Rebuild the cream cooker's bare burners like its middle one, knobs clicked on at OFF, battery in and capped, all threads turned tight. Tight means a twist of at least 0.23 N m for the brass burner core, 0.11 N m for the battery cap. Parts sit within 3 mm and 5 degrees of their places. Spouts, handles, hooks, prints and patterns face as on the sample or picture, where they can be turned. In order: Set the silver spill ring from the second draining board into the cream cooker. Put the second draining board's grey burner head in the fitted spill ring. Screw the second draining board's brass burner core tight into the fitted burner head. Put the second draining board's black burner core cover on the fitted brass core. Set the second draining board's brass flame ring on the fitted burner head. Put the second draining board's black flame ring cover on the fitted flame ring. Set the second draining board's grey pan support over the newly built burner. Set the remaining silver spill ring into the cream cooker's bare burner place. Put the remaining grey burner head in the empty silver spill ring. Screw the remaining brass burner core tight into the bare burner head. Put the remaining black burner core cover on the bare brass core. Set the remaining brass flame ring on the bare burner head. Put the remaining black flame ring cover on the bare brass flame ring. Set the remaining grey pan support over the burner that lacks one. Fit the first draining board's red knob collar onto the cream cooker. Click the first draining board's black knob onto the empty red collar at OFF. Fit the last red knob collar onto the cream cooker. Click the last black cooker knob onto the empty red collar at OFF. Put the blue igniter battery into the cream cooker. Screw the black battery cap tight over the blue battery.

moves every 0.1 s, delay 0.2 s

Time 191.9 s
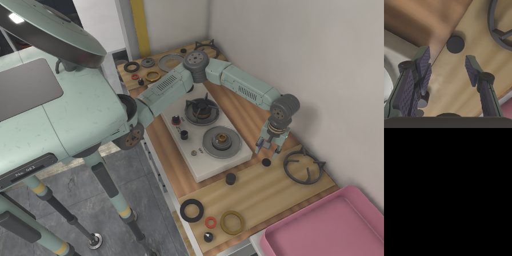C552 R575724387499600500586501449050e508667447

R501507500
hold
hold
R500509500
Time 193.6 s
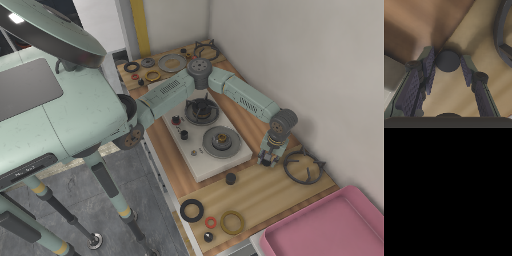C552 R576734387500600500587500450035e508673447

hold
hold
hold
hold
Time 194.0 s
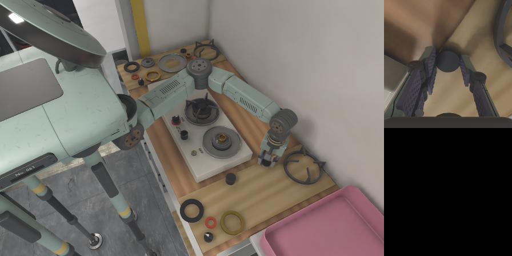C552 R576734387500600500586500450034e508673447

R499487501
R497473501
R489459504
R478452508
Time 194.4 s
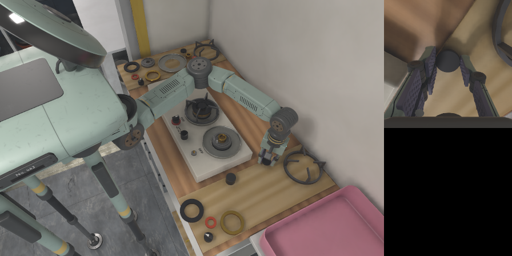C552 R575729388500600500587500450034e508670448

R466454513
R457463516
R450473518
R446481519
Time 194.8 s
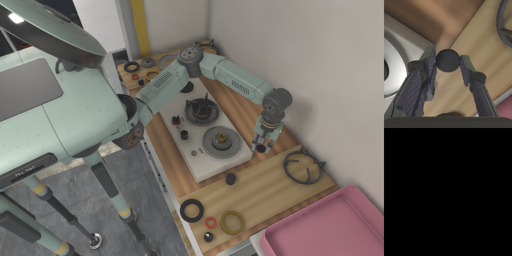C552 R562710393501600500586499450034e497660455

R445490520
R445497521
R455507517
R468512511
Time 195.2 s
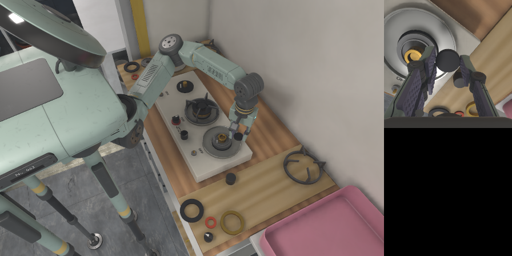C552 R539705401501600500586499450034e478658467

R484510505
hold
hold
hold
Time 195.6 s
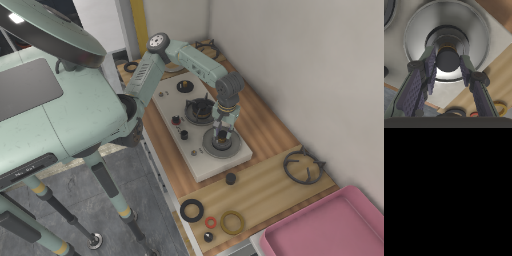C552 R531708404500600500586500450034e471661470

R500501500
R500502500
R500504500
R500504500
R499504501
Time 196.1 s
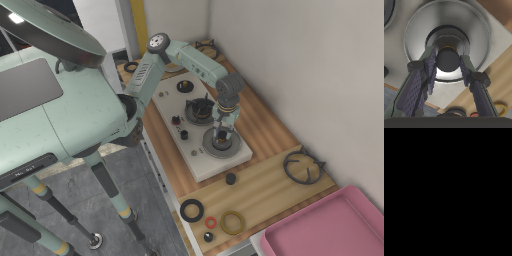C552 R531709404500600500586500450034e471661470

R500504501
R500504500
R500504500
R500503500
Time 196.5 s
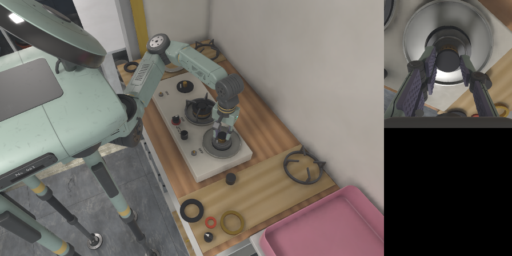C552 R530711404500600500586500450034e471662471

R500502500
hold
R500500500
R500499500
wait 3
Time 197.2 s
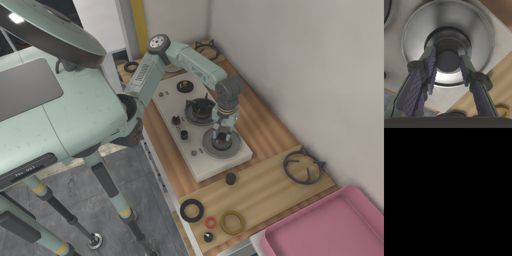C552 R530711404500600500586500450034e471662471

hold
R500499500500500500514
hold
hold
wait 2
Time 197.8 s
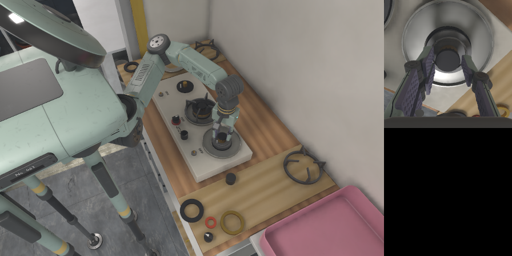C552 R530711404500600500586500450047e471662471

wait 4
R500501499
hold
hold
hold
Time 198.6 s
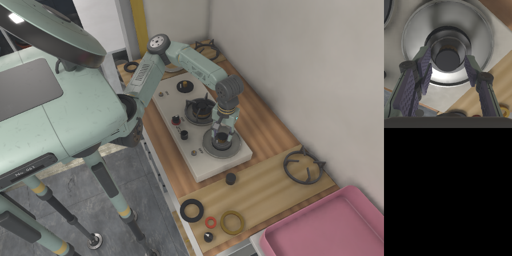C552 R530712404500600500586500450049e471662471

R500489497500500500540
R501479491500500500540
R502480473500502500540
R503490454500504500540
R504500443500505500537
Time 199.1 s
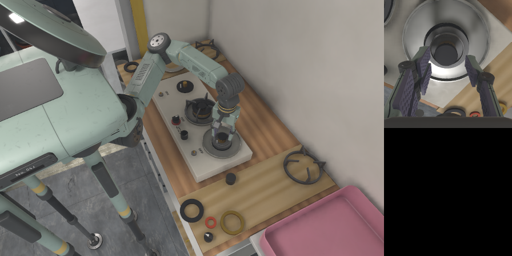C552 R531706401500600500586500450057e475658468

R504507443500506500500
R504512445500507500500
R504515444500507500500
R504517445499507500500
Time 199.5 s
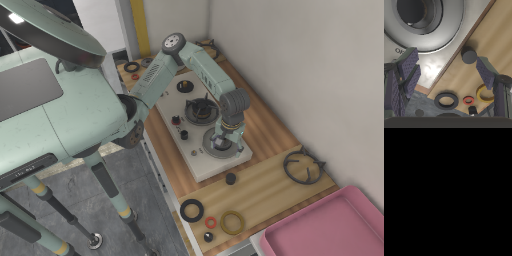C552 R532707374500600501581501441095e494654455

R504519444499507499500
R504521445499507499500
R504521447499507500500
R504524447499507500500
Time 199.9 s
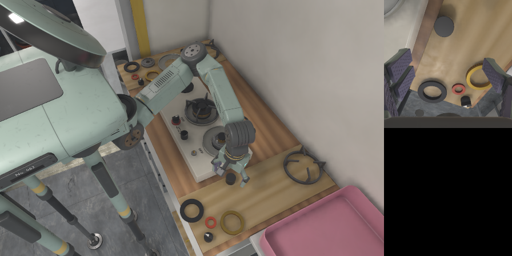C552 R534714354500600501576501435097e511654438

R503525451499506499500
R503524461499505499500
R502522473499504500500
R502514487
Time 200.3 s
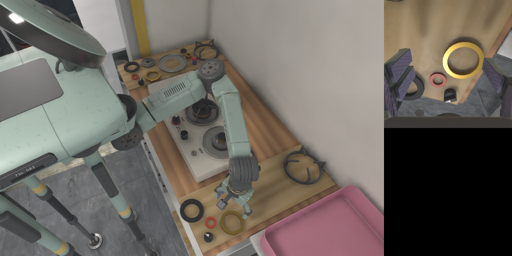C552 R535724332500600501569501428097e522659419

R501504496
R500500500
hold
hold
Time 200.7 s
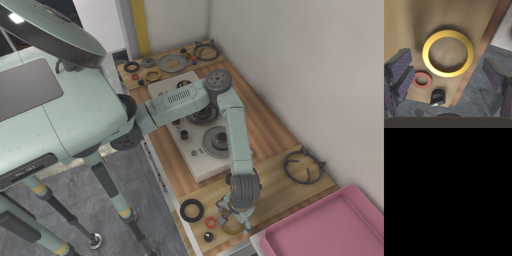C552 R536729327500600500567500426097e524661416

hold
R500509500500501500500
R500518500
R500519500
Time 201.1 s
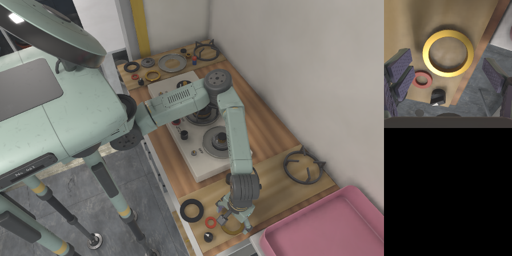C552 R536731327500600500567500425097e524661416

R500513500
R500507500
R500503500
hold
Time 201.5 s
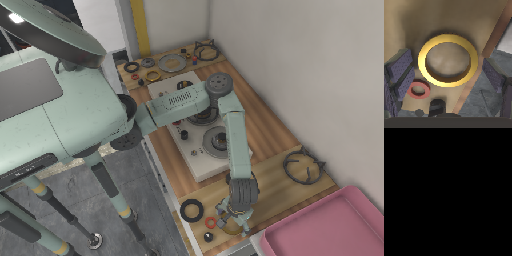C552 R536736327500600500566500425097e525664416

hold
R500499500500500500460
R500500500500500500460
R500500500500500500460
R500500500500500500460
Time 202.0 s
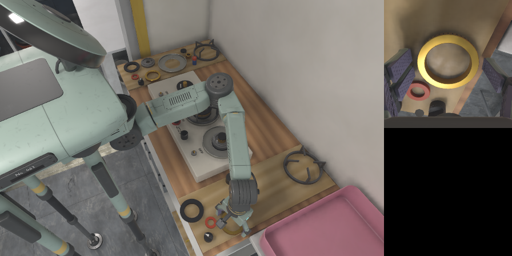C552 R536736327500600500566500425093e525664416

R500500500500500500460
R500500500500500500490
R500500500500500500490
R500500500500500500490
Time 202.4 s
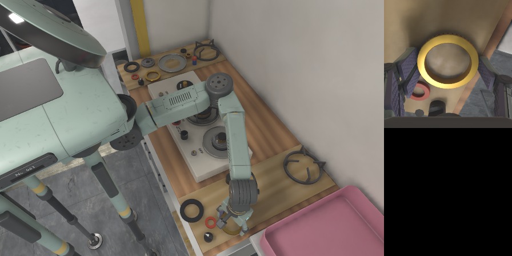C552 R536736327500600500566500425082e525664416

hold
hold
hold
hold
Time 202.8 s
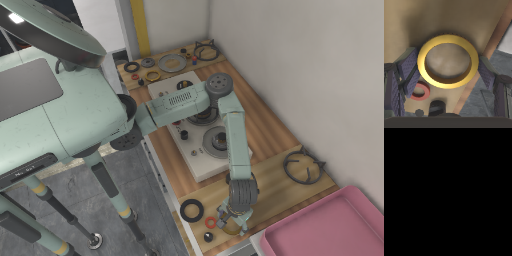C552 R536736327500600500566500425082e525664416

R500488505
R499476512
R498468528500499499500
R497465543500498500500
R497466553500496500500
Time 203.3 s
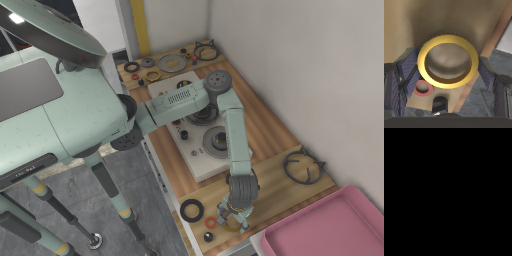C552 R535728333500600500567500426082e522660422

R497470556500495501500
R496475556501495501500
R496476558501495500500
R496478559501496500500
